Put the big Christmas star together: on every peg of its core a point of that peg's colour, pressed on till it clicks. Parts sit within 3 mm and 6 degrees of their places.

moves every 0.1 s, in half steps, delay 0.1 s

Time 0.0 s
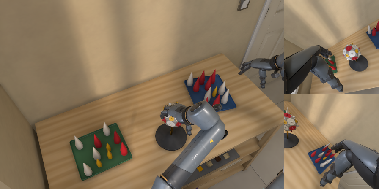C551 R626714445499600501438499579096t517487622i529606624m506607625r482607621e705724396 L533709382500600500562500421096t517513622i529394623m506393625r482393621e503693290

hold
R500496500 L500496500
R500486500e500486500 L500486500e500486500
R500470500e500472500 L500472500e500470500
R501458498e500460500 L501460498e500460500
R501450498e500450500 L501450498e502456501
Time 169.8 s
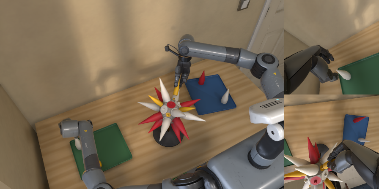C551 R540736457470557423530582549005t517535623i524552624m506561625r486543556e627685435 L405771408500600500561500421045t516484624i526423625m506422625r487460567e465717311

R498502489
R497504490
R498506493i499491496m500483491
R498508493
R497506490
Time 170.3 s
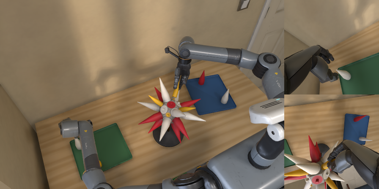C551 R539737454469558425531581550005t517535623i524552624m506561625r486543556e628685435 L405771408500600500561500421045t516484624i526423625m506422625r487460567e465717311

R497506490
R497506490
R497506490
R497506490
R498506493
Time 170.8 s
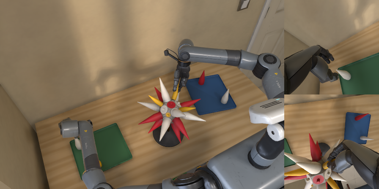C551 R538739451469558425531581550005t517535623i524552624m506561625r486543556e629685436 L405771408500600500561500421045t516484624i526423625m506422625r487460567e465717311

R498508489
R495510485500500500500
R493512483
R493512478
R499500497500500500500t503526489i499490495m500487494
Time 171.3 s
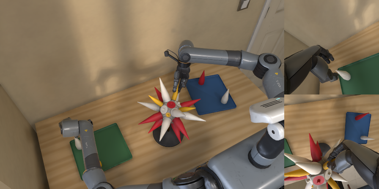C551 R538739451468558425531581550005t517534623i524552623m506560624r486543556e629686436 L406771409500600500561500421045t516484624i526423625m506422625r487460567e465717311

hold
hold
hold
R499502497
R501502498 L499500502
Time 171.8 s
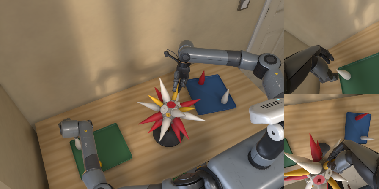C551 R538739451468558426531581550005t517535623i524551623m506561624r486543556e629686436 L405771408500600500561500421045t516484624i526423625m506422625r487460567e465717311

hold
R502500501
R503498503 L502500501
hold
R503498503
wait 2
Rt502515495i500494498m500492497 L502498501
Rt500501500i500499500m500499500
R507488515t500499500i500501500m500501500
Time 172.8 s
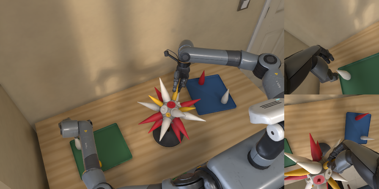C551 R538739451468558425531581550006t517534623i524552624m506561625r486543556e629686436 L405772408500600500561500421045t516484624i526423625m506422625r487460567e465717311

R516476533t500499500i500501500m500502500
R530464553503500499500t500498500i500503500m500502500
R545460563506500496500t500497500i500504500m500503500
R573474556512504491500t500492500i501512501m500508500r500499503
R601494545519506488500t500488500i502518501m500513500r500498506 L499500497
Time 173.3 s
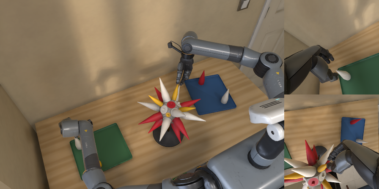C551 R546731463469561428533579552012t517531623i524555623m506564625r486543556e633682435 L405771408500600500561500421045t516484624i526423625m506422625r487460567e465717311

R615506535526506486500t500487500i502519501m500513500r500497507e589480488
R619510530530506483500m500507500r500499506e590476479
R618516528532508482500r500500504e585480475
R614520526533510480500i500502500
R610526525535510479500r500500502
